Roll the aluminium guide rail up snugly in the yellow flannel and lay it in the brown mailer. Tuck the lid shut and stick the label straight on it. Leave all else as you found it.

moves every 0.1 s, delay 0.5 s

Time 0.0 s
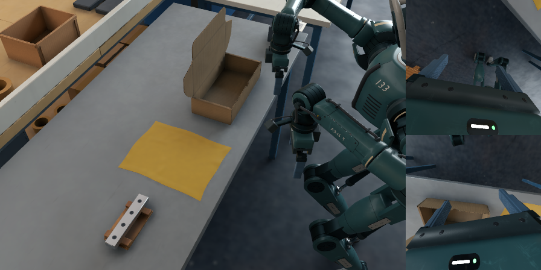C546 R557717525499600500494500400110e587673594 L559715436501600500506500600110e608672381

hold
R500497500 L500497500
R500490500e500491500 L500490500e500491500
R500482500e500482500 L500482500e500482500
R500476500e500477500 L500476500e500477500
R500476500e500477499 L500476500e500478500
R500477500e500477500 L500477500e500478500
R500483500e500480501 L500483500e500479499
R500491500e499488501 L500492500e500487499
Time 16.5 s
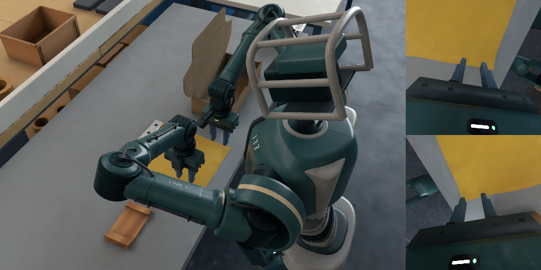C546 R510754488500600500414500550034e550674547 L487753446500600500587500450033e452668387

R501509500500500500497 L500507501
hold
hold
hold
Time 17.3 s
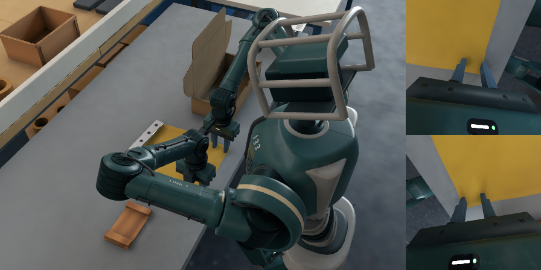C546 R510759488500600500413499550032e548676547 L490760444500600500586500450033e451671390

R497503502500501500490 L496503502501500500490
R496503503500501499490 L495503502500500500490
R495503504500500499491 L494503503500500500493
R494503504500500500494 L492503504500500500494
R493503505500500500495 L492503503
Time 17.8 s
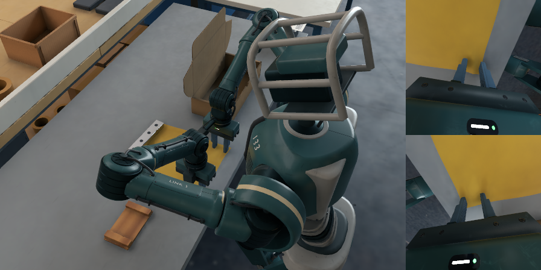C546 R510759488499600500413500550022e548676547 L490760444500600500586500450023e451671389

R495503504 L494503502500500501495
L496503501
hold
hold
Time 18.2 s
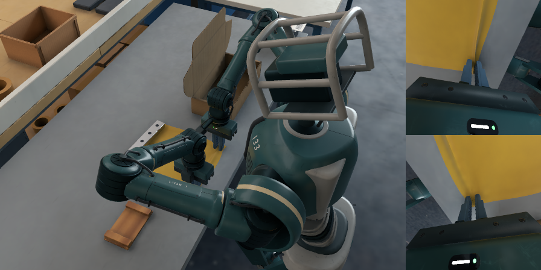C546 R508759489500600500414500550006e548676547 L488760446500600500586500449005e451672389

hold
R498493502 L496493501
R495483504 L493482503
R489475507501500501500 L487474507500500501500
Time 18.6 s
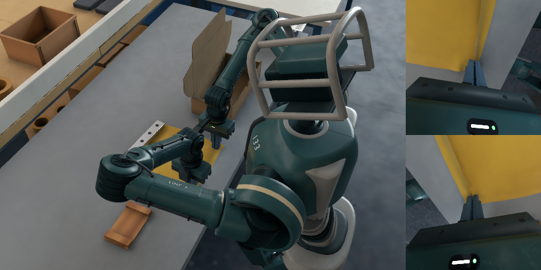C546 R506759490500600500414500550002e548676547 L487760446500600501586500449002e451672389

R483471511502500502500 L479471511501500502500
R473470515502500503500e502484497 L468470517501500502500e503485495
R466470519501500503500e500485496 L460470523501500503500
R463472522502500503500e496488495 L457472525501500503500
R462476522502500503500e493492495 L457475525502500504500
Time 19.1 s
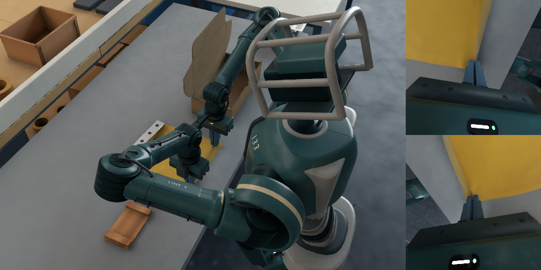C546 R504752491499600500414499550002e549674547 L484753448499600501586501449002e452669387

R460478523503500504500e491492494 L457478524503500505500
R458480524504500506500 L457479525504500506500
R457482525504500507500 L457481525504500507500
R455485526504500507500 L455485525504499507500
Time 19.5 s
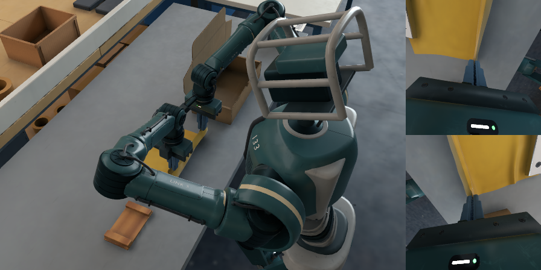C546 R491740499495600503414495550002e549668546 L468741457496600502586505449002e453664386

R454491526504500507500 L455491526504500507500e504503518
R454496526504500507500 L454496526505500508500e504505520
R454502527505500509500 L454502527505500509500e504510521
R453507527506500510500 L453507527505500510500e504515523
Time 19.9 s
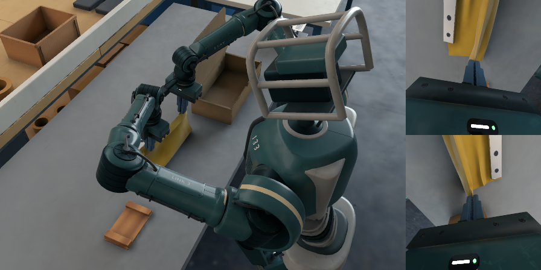C546 R473731510488599507414486550002e545665543 L450731468488599507585513450002e454663390

R453511527506500510500 L453511527506500510500e505517524
R455514526506500510500 L454513526506500510500
R459515524505500509500 L458514524506500510500
R462515522505500509500 L462515523505499510500
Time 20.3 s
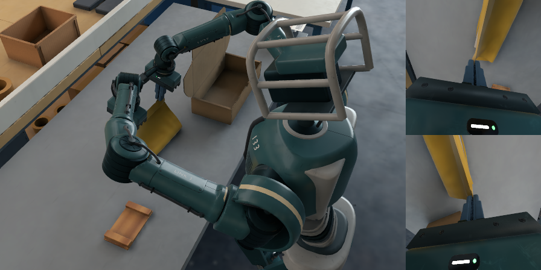C546 R454728521478597513417474549002e537667539 L431729479478597513584525451002e456666399

R466515520505500509500 L466516520505499509500
R470516518505500509500 L470516518505500509500
R476516514504500508500 L476515515504500508500
R482515510504500506500 L482515511503500506500
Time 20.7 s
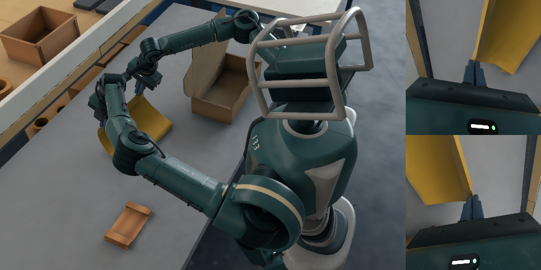C546 R433734534464591521421459546002e527673535 L410735491464591521579541454002e459675410

R488514507503500505500 L487514508503500505500
R492513505502500504520 L491513506503500505520
R496508503502500503500 L495508503e510511511
Le507505508
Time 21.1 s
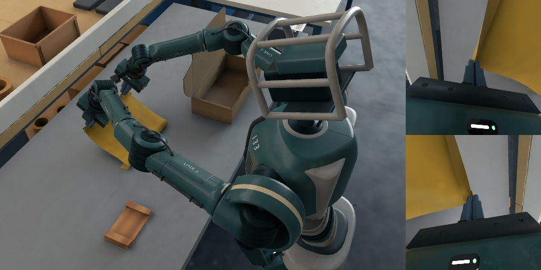C546 R422739540455586526426448543002e521680530 L399740498456586526574551457002e465686421

hold
hold
hold
R500498499499500499510 L501498500500500499510
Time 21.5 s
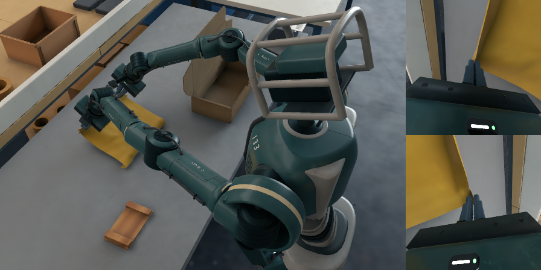C546 R418744542451582529429443541018e519683529 L395745500451582529571557459002e471693428

R505485497497500495500 L504491498498500497500e496491495
R509474495495500491500 L504491497e494492495
R507480496496500493500
R502494497
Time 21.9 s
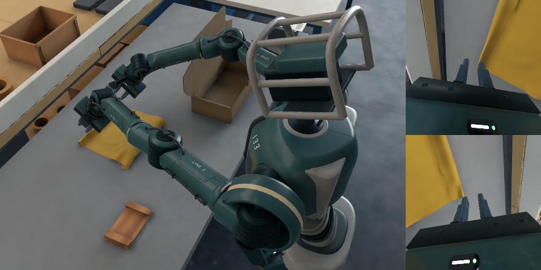C546 R418744542450582529429443541022e519683529 L395745500451582529571557459022e472693428

hold
hold
hold
hold
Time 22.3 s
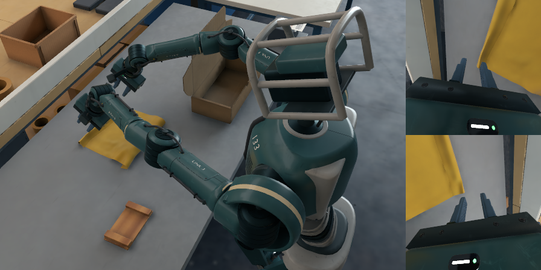C546 R421737540458587524424452544032e519680528 L396743499453584527572555458032e470691427

R508501494499500497530 L510501497500501495530
R517503488497500494500 L520500493499501491500
R520503485496500492500 L524498490499501490500
R521503483496500491500e504491502 L528500490499501488500
R528504478494501488500 L535500486498502484500
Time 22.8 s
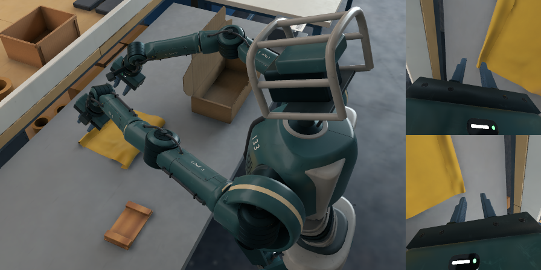C546 R421737540459588524424452544034e519680528 L397743499454584527573554458032e470691427

R535505472493501486500 L543499483497503481500
R538506469492500485500 L548499482497503479500e488491476
R539506469492500484500 L549499482497503478500
R539505470493500484500 L548499481497502478500
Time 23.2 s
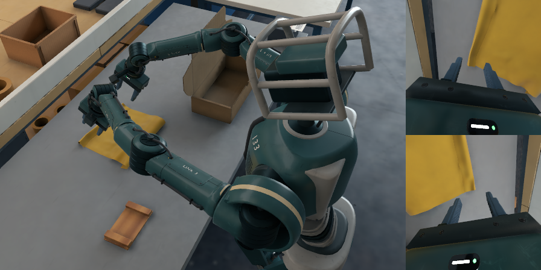C546 R429738534468592520420462546062e521677530 L406743496466590527579543456060e461685416

R535504472493500485500 L544499483498502480500
R521502483 L527499490499502488500
R507501495498500497500 L509499497499501495500
R501500500
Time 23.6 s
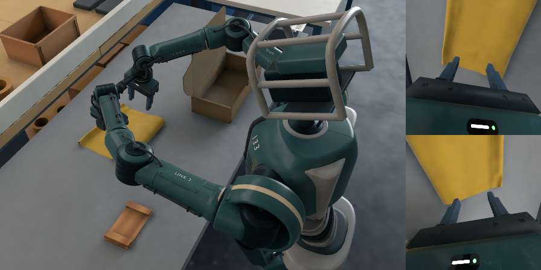C546 R446741520491599508414488550062e524675532 L427743487498597523586513451062e456682406

L500501500
R499503499 L500504500
R497515501 L497515502
R495526503500500500497 L495526504500500500497
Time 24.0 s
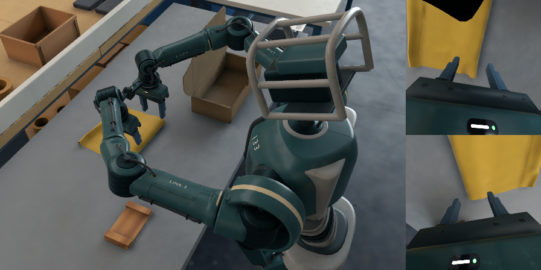C546 R454742514501600503413499550062e525675533 L437742483512597521586500450062e453683401

R496529503 L496529503
R498525501 L498525501
R500522500 L499522500e502508501
R500518500 L500518500
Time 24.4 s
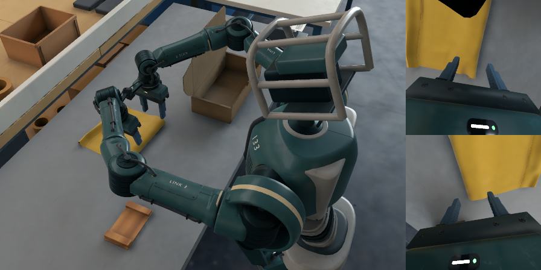C546 R453744514501600503413499550062e524676533 L436745484513597521586500450062e453685402

R500510500 L500510500500500500461
R500504500500500500461 L500504500
hold
hold
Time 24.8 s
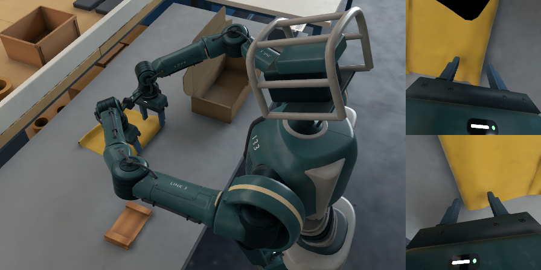C546 R452756515501600503413500550059e522682532 L435757484513597521586499450059e454691404

hold
hold
hold
R500497500 L501498499
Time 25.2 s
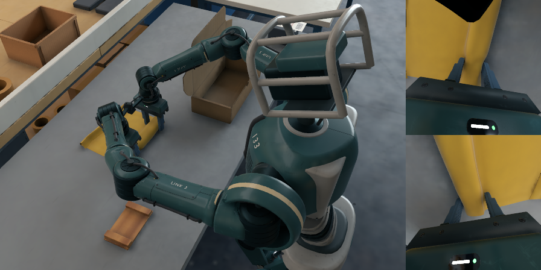C546 R452758515501600503414500550041e521683531 L435759484513597521586500450037e455692404

R502487500 L503488498
R504476498 L506476497
R508467495 L510467494
R514464491 L516465490
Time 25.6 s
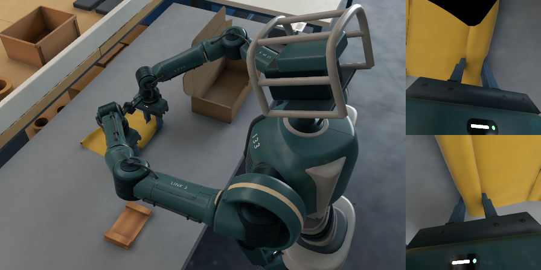C546 R452758515502600503413500550036e521683531 L435759484512597521586500450037e455692404

R522461486 L524462485e494472475
R529459482e520474509 L531460480
R534459478 L536460477
R536461477 L538462475
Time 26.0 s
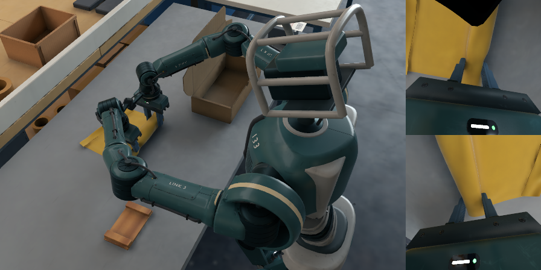C546 R455748513501600503413500549036e524678533 L438748483512597521587500450036e453687401

R538465476 L540467475
R540468475 L542470474
R546469472 L548471471e503480475
R549470470e522480503 L551472469e505477476
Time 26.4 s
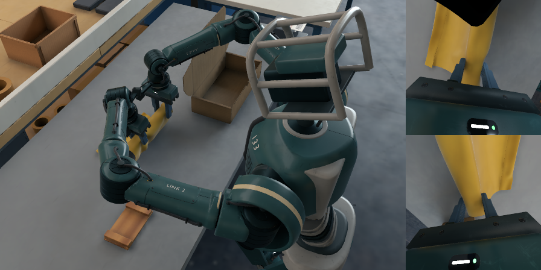C546 R466733506501600503413499549036e532668537 L449734476512597521587500451036e451675389

R550472470e521480501 L552474469499502500500e506479478
R546475473e518482499 L548478471e507482483
R536482479 L538484477
R523488486 L524490485
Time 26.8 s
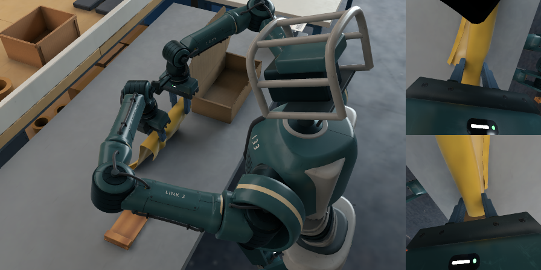C546 R483720495501600503413500549036e541661540 L466720464512597522587500451036e451667378

R503498498 L504500497
R485506509 L487508507
R473515516 L475517514
R469522518500502500500 L471523517
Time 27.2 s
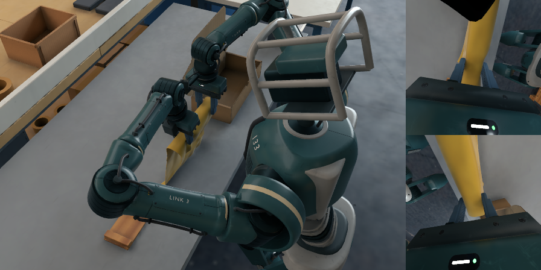C546 R504710482501600503413499549036e549653540 L486710452512597522587501451036e453659370

R468530519 L469531518500502500500e494517511
R468536519 L469538518
R468541518e484517499 L470542517
R467543519 L469544518
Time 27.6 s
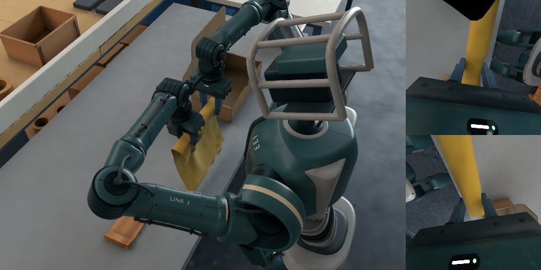C546 R498713485502600503413500549036e547655540 L480714455512597521587500451036e453661371

R466542519 L468543519
R466541520 L467542519
R466540520 L467541520e499525521
R466538520 L467539520e501523523
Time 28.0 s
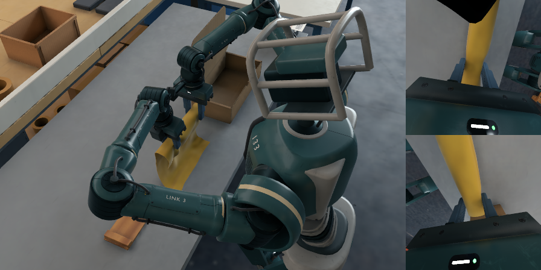C546 R486727492502600503413501549036e541663540 L469727462513597521587499451036e450669376

R469531518 L470532517e502522521
R474523515 L475525514501501500500e503517517
R479515512 L480517511e503512515
R484511509 L484513509
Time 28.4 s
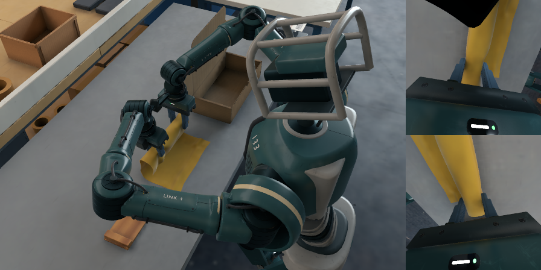C546 R472745500502600503413501549036e533672539 L455745470513597521587499451036e449680384

R487506507 L488508507
R491504505 L492506505
R495502503 L496504502
hold
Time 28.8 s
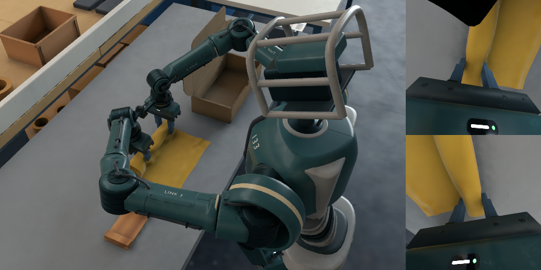C546 R460756507502600503413500549036e526680535 L443756477513597521587499451036e450687392

hold
hold
R500499500500502500518 L500501500500502500518
hold
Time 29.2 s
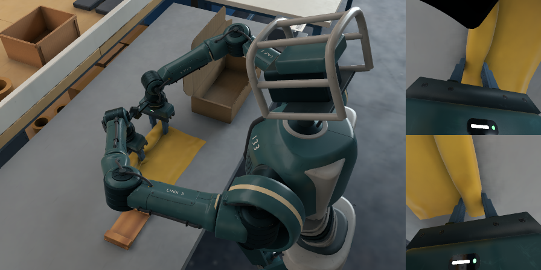C546 R457758509502600503413500549036e524682533 L440758478512597521587500451036e451690395

hold
L499502499
hold
hold
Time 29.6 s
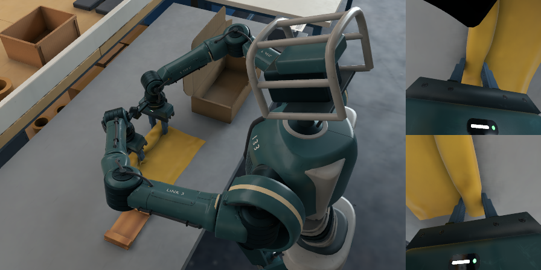C546 R457758509502600503413500550042e524682533 L441758479512597521587500450045e451690395

hold
hold
hold
hold
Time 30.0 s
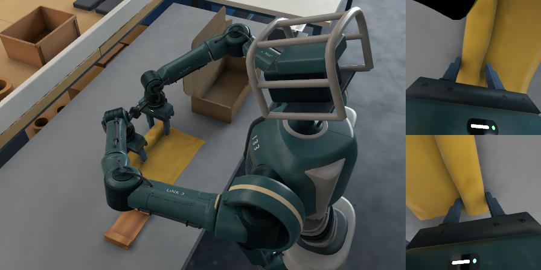C546 R457758509502600503414500551054e524682533 L440758478512597521586500449054e451690395

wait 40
R500492500 L500492500
R500477500 L500476500
R506469499500500500492 L505469494497500501492
R518475496499500501500 L515476482492500504500
R534484494498500501484e526485518 L525486472488500507488e500473489
R549490491498500501500 L533492464486500508500e500473489
R555496486498500500496 L533497466488500507496e501478492
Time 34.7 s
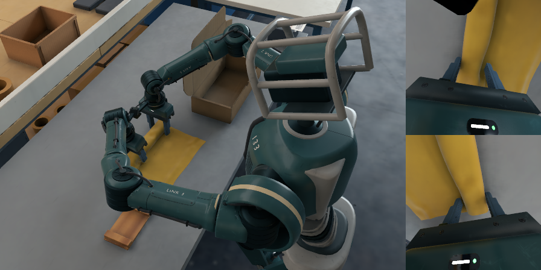C546 R457753509502600503414500551054e525680534 L440754478512597521586500449054e451688395

R552505480499500500500 L524505477493500504500e500491494
R537508481 L513508490
R518506489 L505506497499500499500
hold
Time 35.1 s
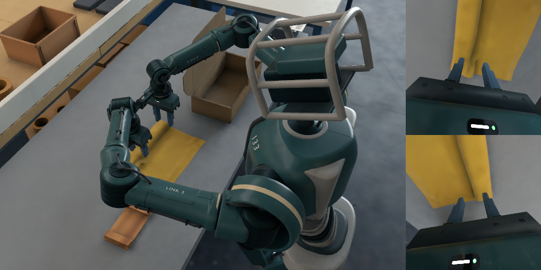C546 R470745507500600501414499551037e535673540 L450746468504600507586500449038e451677390

hold
hold
R501507496 L512508490
R503514492 L523515481
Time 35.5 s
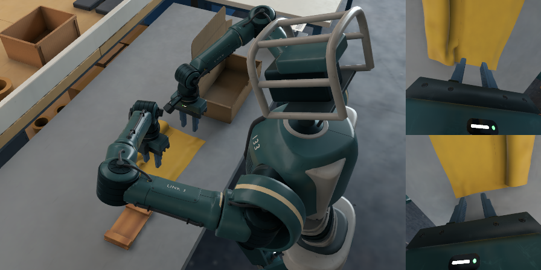C546 R486747500499600500414499551034e544673545 L457748461500600501586501449034e450675389

R504517492 L523517480
R503515494 L517515486
R502514496 L510514492
R501513498 L505513497e500503502
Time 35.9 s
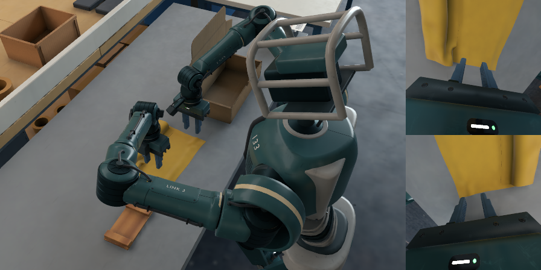C546 R487748499500600500414500551034e543673545 L458749460500600500586500449034e450676388

R500513500 L502513499
R500511501500500500497 L500511500500500500497
R499506501 L499506500
R499503501500500500490 L499502500500500500490
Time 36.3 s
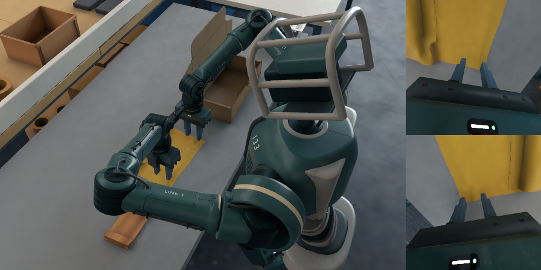C546 R488754496500600500414500551034e541676544 L466755454500600500586500449034e449678384

R499503501 L498502501
R498503502500500499490 L496502502500500500490
R496503503500500500490 L495502503500500500490
R495503503500500500493 L494502503500500500494
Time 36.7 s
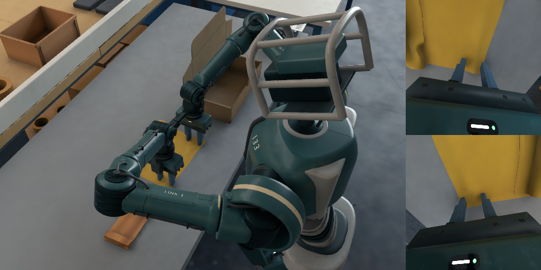C546 R488759496500600500414499551031e540678544 L467760453500600500586500449031e449679385

R493503504500500500494 L493502504500500500494
R493503505 L492502504
R496503504500500500495
hold
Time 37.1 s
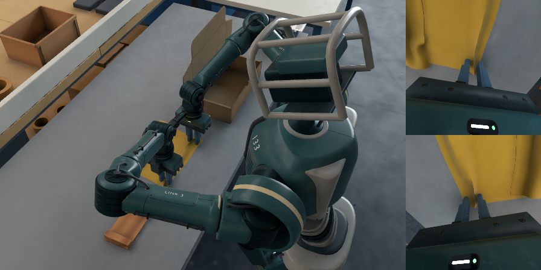C546 R487759497500600500414500551012e540678544 L466760454500600500586500449011e449680385

hold
hold
hold
R498492502 L497491501
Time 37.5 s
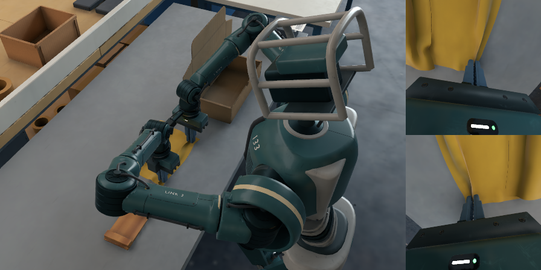C546 R484759498500600500414500551002e539678544 L463760455500600500586500449003e449680386

R493481504 L493479504
R482470511501500501500 L481468511501500501500
R471466517501500502500e496484495 L469465518501500503500e504484508
R463472522502500504500 L460471524502500504500e505486515
R459482526503500506500 L456480528503500505500
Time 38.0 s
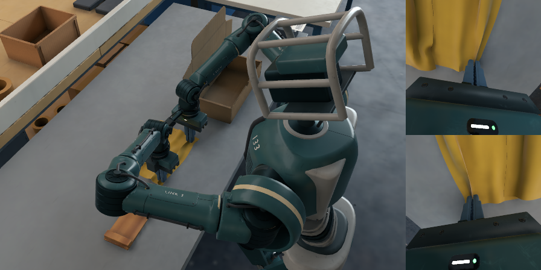C546 R484758498500600500414500550002e539678544 L463759455501600500586500449003e449680385

R456493528504500507500 L453491530504500507500
R455502529505500508500 L452501530504500508500
R458509527505500509500 L454510529505500508500
R462512525505500509500 L458513527505500509500e507513524
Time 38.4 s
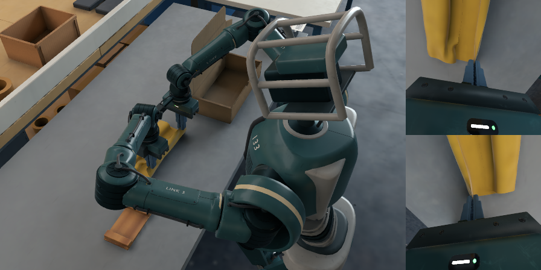C546 R471744506496600502414495550002e538673542 L449745464496600503586504450003e451674388

R471512519505500508500 L468514521505500509500
R480511513504500507520 L478512515504500507519
R490507507 L489508507
hold
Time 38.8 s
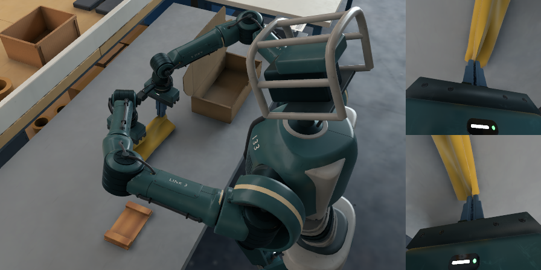C546 R455744517486599508415484550002e532675538 L431745475487599508585515450003e453678399

R500501500
hold
hold
R498500501500500500503 L498500501500500500504
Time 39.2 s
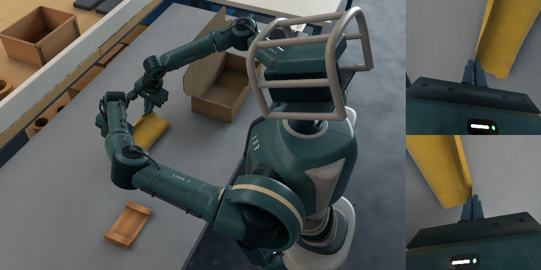C546 R446749524478597513417475549016e528678537 L421749482479597513584525451018e455682405

R490496505499500498500 L490496505499500498500
R483491507498500495515 L484492508497500496514
R489482503496500493500 L490483504496500493500
R499475495495500491514 L500475496496500490504
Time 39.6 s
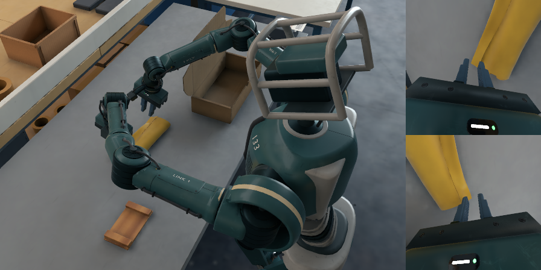C546 R446749524478597513417474549025e528678537 L421749482478597513583525451022e455682405

R505480486496500492500 L507479486499500490500
R507494477497500494508 L510490477503500491496
R508501466497500495500e495495494 L511496464505501491500e477491446
R510501455497500495508e493494491 L515497453505501490500
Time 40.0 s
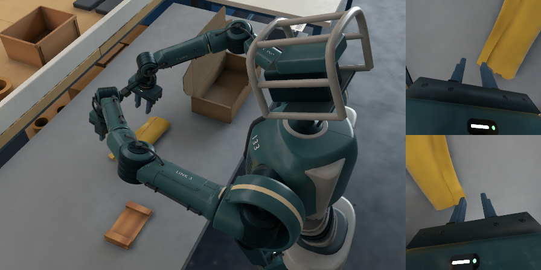C546 R441743525486599508415483550044e523679533 L417744484486599509585516450040e459684412

R512502444497500495500e490495488 L519498439505500490500
R512503441497500495500 L520499435505500491500
R508502462 L514499457503501494500
R503501487 L506501485
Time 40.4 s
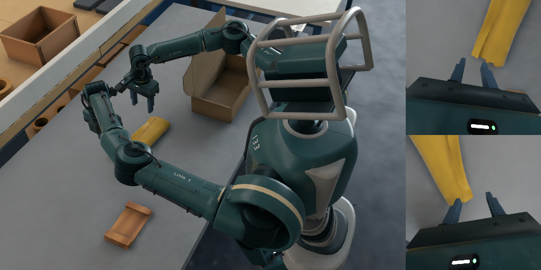C546 R444740513495600503414494550060e520676529 L421739472500599512586506450036e453680401

hold
hold
R500500499
L501500499
